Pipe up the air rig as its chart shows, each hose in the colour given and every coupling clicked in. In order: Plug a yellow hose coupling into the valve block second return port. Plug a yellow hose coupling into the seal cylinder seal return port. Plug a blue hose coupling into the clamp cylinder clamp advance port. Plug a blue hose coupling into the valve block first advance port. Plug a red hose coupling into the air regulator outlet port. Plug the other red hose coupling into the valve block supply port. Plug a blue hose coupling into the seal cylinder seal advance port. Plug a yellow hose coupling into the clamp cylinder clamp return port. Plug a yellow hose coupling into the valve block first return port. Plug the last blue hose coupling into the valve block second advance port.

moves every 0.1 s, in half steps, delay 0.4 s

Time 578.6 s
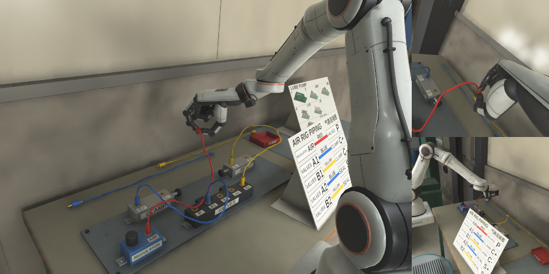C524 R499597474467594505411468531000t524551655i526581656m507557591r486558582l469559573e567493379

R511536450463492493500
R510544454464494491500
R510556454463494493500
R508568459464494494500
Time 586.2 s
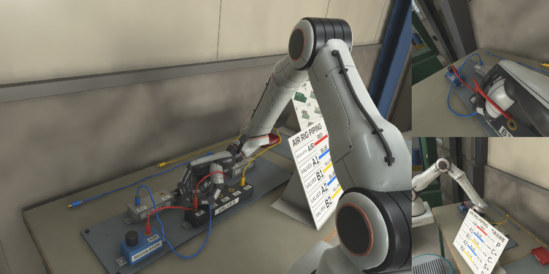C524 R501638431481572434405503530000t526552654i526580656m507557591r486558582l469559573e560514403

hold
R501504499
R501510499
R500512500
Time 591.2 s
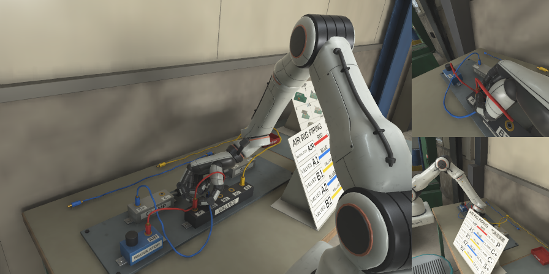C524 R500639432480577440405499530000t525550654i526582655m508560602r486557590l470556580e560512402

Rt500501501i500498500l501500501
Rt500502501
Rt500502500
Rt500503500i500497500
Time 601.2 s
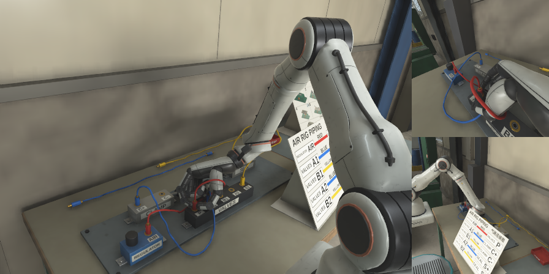C524 R500642430477577441405495530000t529551654i526580656m509564589r485561580l469559572e560514403

R503508497497500497500
R501500499497500494500
R501494499497500494500
R503492500498500496500
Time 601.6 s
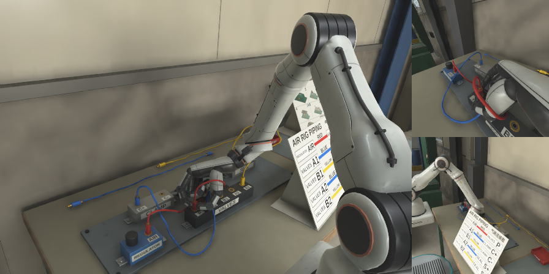C524 R500642430477580444405493530000t529551654i526580656m509564589r485561580l469559572e560512402

R503492500
hold
hold
R501500501i505476485
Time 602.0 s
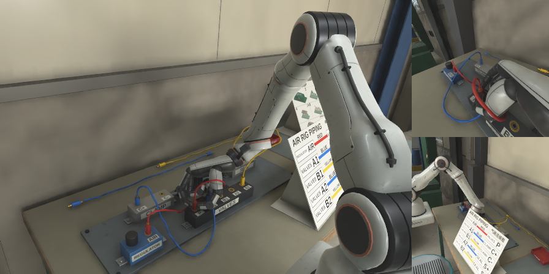C524 R500641430479580443405497531000t528551654i526580657m509564589r485561580l469559572e560511401

R501506501t500516492i503484490m500499504r500499502l501499502
R501508501t498501497i500500496m500497510r500499505l501498503
Rt497490501i499511499m500497513r501495510l501497510
R501502501t497488501i499513500m500499507r500497511
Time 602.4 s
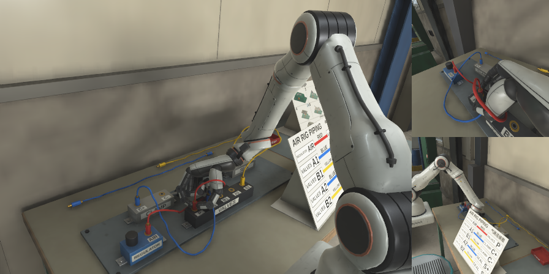C524 R500641430479580443405497531000t527551655i526581658m509564589r485561580l469559572e560511401

R503496500t497488502i498512501m500500503
R501494499t498492501i499504500m500500503r500500503l500500503
R500494500t499495500m500501505r500501502
R499488510i500499500l501499501
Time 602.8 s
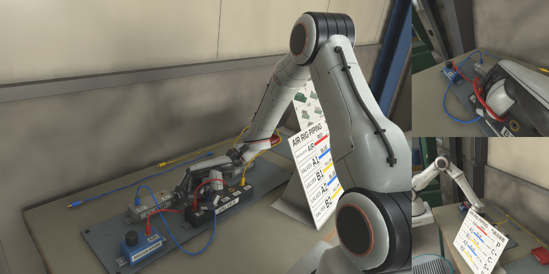C524 R500642430480580443405497530010t525544654i525590656m509561601r486556590l470556581e559512401

R498478523t500499500l501499501
R493470531t500501500
R487466534t500503500
R477466536t500505499
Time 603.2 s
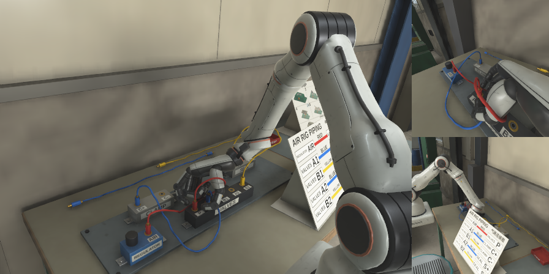C524 R500641431480580443405497530021t523536655i524594656m509562605r486557593l469556584e560511401

R469464539t500506499
R461466543t500508499
R454470544t500509499
R449466543t499510498
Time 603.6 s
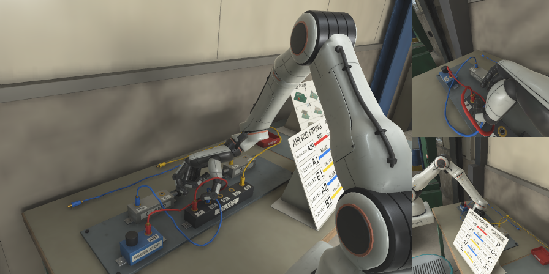C524 R498635437479580443405497531023t524534656i524594656m509562606r486557594l470555585e560511401

R452462540t498508498
R463450525t499502499
R471436511t500498500
R480432504500500500500t500496501
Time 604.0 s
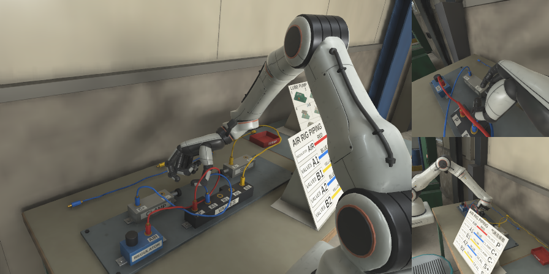C524 R489628446479580443405497531018t526539655i524594656m509562606r486557594l470555585e557513401

R487446499
R493468499
R497488497
hold
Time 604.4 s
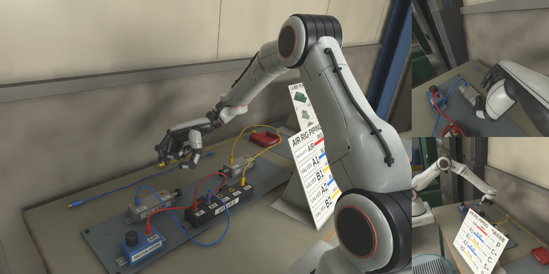C524 R482617451480580443405498530014t524542654i524594656m509562606r486557594l470555585e554513401

hold
hold
hold
hold
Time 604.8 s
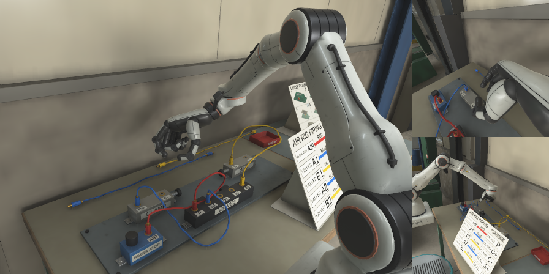C524 R480611451480580443405498530016t524540655i524594656m509562606r486557594l470555585e554510398

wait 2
R489502509509504503500
R474508519517508505500
R456512530526510505500
R446514537531514504500
R441514540535516503500
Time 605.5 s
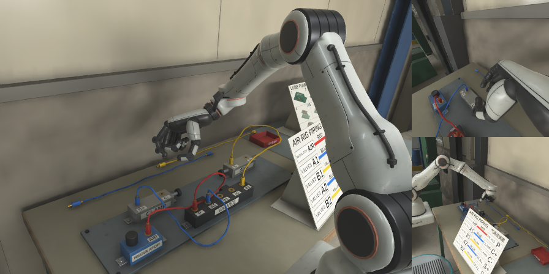C524 R480611451480579443405498530016t524540655i524594656m509562606r486557594l470555585e554510398

R441516540535516503500
R439520542535518500500
R442524542535518497500
R442524539538518494500
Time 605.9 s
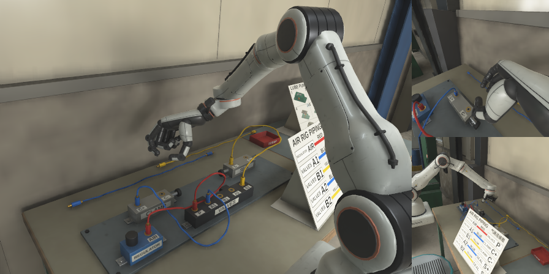C524 R471614458474587458407489536017t524540655i524594656m509562606r486557594l470555585e551509397

R443524538537518493500
R445522536534518490500
R449518535531518487500
R457512526525514488500
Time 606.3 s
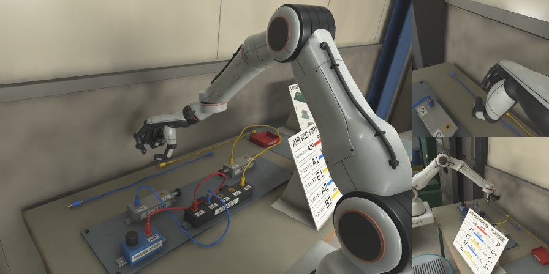C524 R456620471471595487412479543017t524540655i524594656m509562606r486557594l470555585e544509393

R474508514519510491500
R488500508
hold
hold
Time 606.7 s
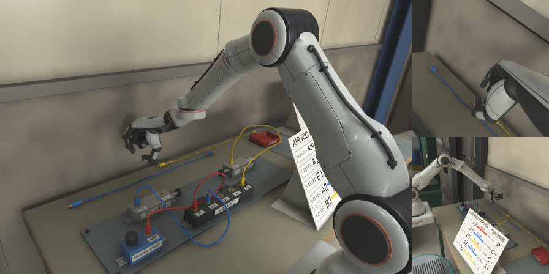C524 R446625479477597509416476549017t524540655i524594656m509562606r486557594l470555585e538511391

R500498500
hold
B500495500
B500486500
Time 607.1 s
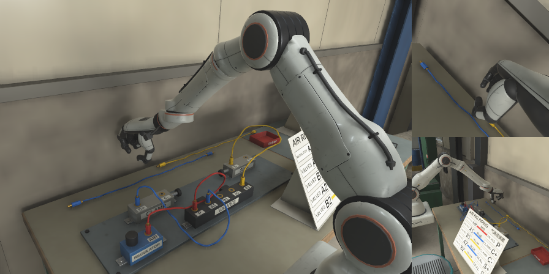C524 R443626481482597518417475550017t524540655i524594656m509562606r486557594l470555585e534512390

B500476500
B500466500
R504498501500500500500 B500457500
B500450500
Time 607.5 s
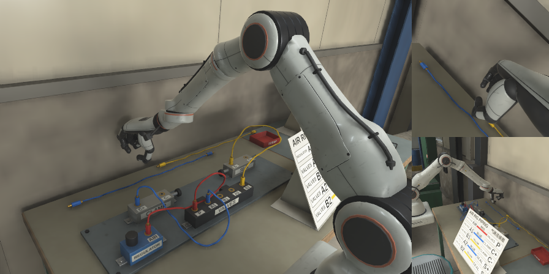C524 R443626482482597518417475550017t524540655i524594656m509562606r486557594l470555585e535512391

B500443500
B500439500
B500434500
B499432499
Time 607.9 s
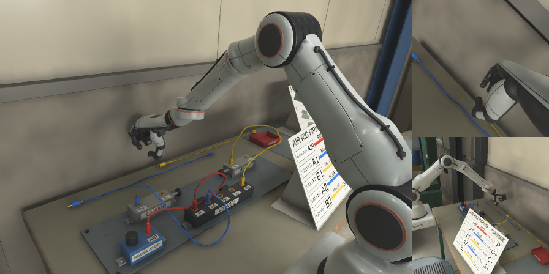C524 R453626491482597518417475550017t524540655i524594656m509562606r486557594l470555585e545512400

B499432499
B500431500
B500435500
B500439500
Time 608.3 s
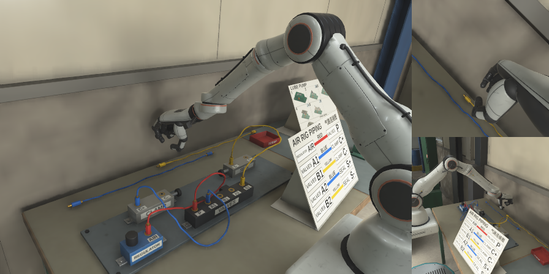C524 R475626512482597518417475550017t524540655i524594656m509562606r486557594l470555585e569512423

B500443500
B500450500
B500456500
B500464500
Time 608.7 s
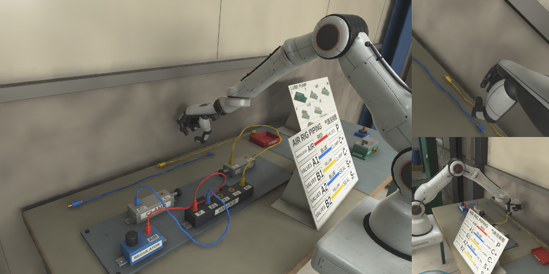C524 R494626530482597518417475550017t524540655i524594656m509562606r486557594l470555585e586512438

B500474499
B500485499
hold
hold
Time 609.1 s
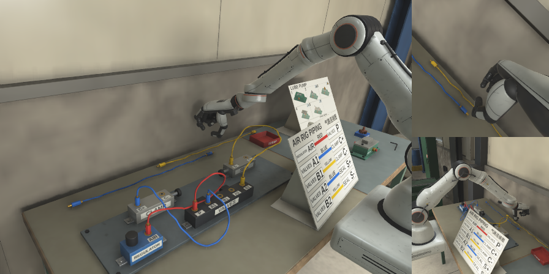C524 R512626546482597518417475550017t524540655i524594656m509562606r486557594l470555585e605512455

hold
hold
hold
hold
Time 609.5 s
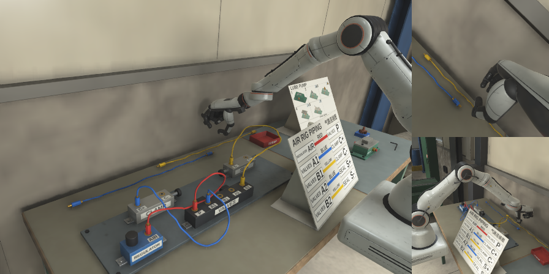C524 R516626550482597518417475550017t524540655i524594656m509562606r486557594l470555585e608512458

R501494499
R501472493504502498500
R502446486510504495500
R502416477515506492500
R502402472521510489500
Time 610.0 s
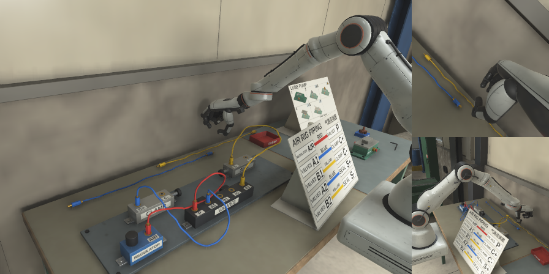C524 R516626550482597518417475550017t524540655i524594656m509562606r486557594l470555585e607512458

R497404468525514485500
R493418463525518479500
R491446462523520475500
R491474465520520472500
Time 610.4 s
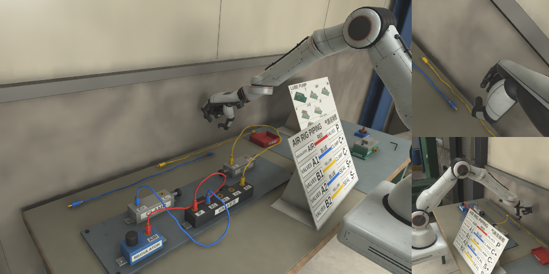C524 R516616548485596525418474551017t524540655i524594656m509562606r486557594l470555585e609505452

R490506469517522470500
R488530475513522468500
R486566479509518470500
R487596488506516470500
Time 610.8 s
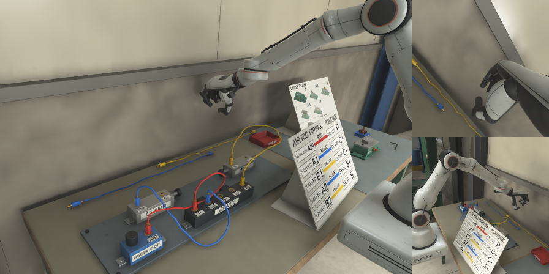C524 R515598542501591542421475557017t524540655i524594656m509562606r486557594l470555585e610497438

R487610499503510473500
R486612506503506479500
R485610513504502484500
R485604516504502487500
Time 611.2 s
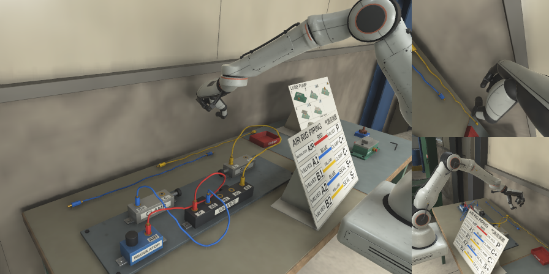C524 R514604537527584548427486566017t524540655i524594656m509562606r486557594l470555585e599502436

R488584516502504491500
R492562512501504496500
R496528504501502499500
R500508500
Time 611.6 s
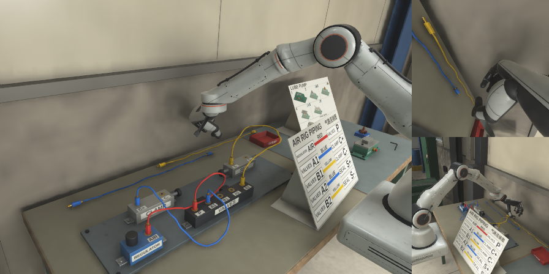C524 R511628538543577547429497571017t524540655i524594656m509562606r486557594l470555585e584520442

hold
hold
hold
hold
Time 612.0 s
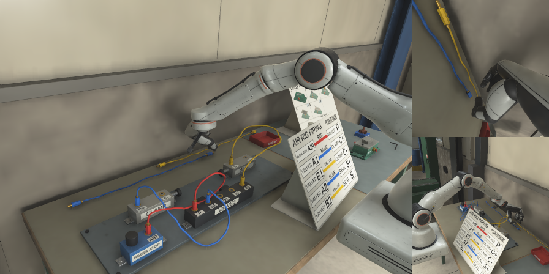C524 R510642541549574545432501573017t524540655i524594656m509562606r486557594l470555585e578533445

R503496503
hold
hold
hold
R512516508500502500500
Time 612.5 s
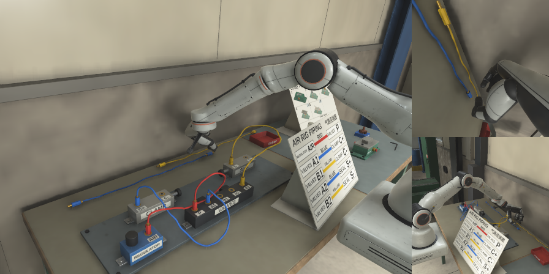C524 R509642541549574546432500573017t524540655i524594656m509562606r486557594l470555585e578533445

R519534518500504500500
R520542516500504500500
R515534511
R509526505501502501500
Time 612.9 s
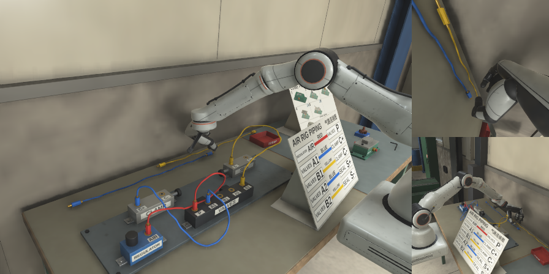C524 R509641541549574546432500573017t524540655i524594656m509562606r486557594l470555585e578533445

R506520503
R504520501
R504518501
R503510500
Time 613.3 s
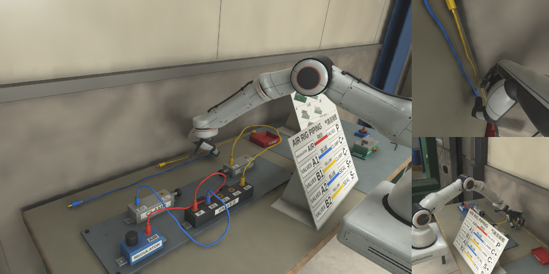C524 R513650544550574544433500575017t524540655i524594656m509562606r486557594l470555585e577538448

Rt501500500
hold
hold
Rt502503501i500498501
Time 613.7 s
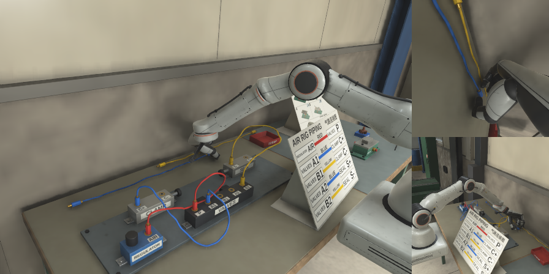C524 R513653545550574544434499575016t523540654i524594656m509562606r486557594l470555585e576541449

Rt501505501i500496501
hold
R504508498t501503500i501495500
Rt501502500i501494500
hold
Rt501502500i501495500
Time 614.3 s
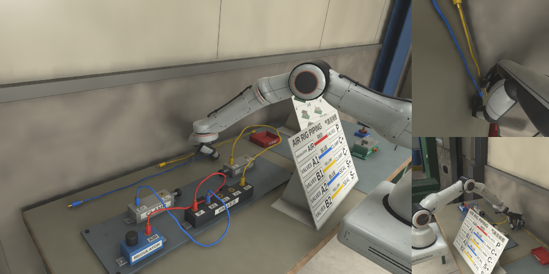C524 R513653545550574545434499575014t523542655i524593657m509562606r486557594l470555585e576541449

Rt501503500i501495500
Ri501495500
Rt501503500i501495500
Rt500503500i500495500
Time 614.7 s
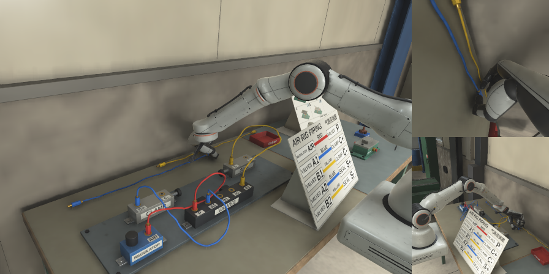C524 R513653545550574545434499575009t524545655i525588657m509562606r486557594l470555585e576541449

Rt500503500i500495500
Rt500503500i500495500
Rt501499500i500499500
Rt502507496i502492496m500500498r500500498l500501498
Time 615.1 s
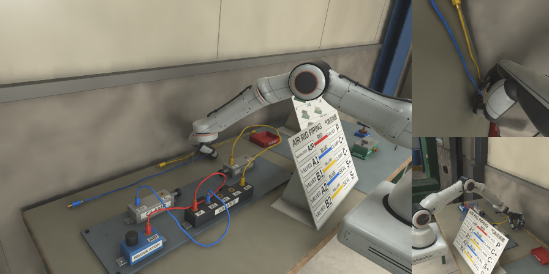C524 R513653545550574545434499575004t524548655i525584657m509562606r486557594l470555585e576541449

Rt502516492i503485491m500499495r500500496l501500496
Rt503522489i504479488r500500496l501501496
Rm500500495r500500496l501501496
Rt503522489i504479488m500500495r500500496l501501496
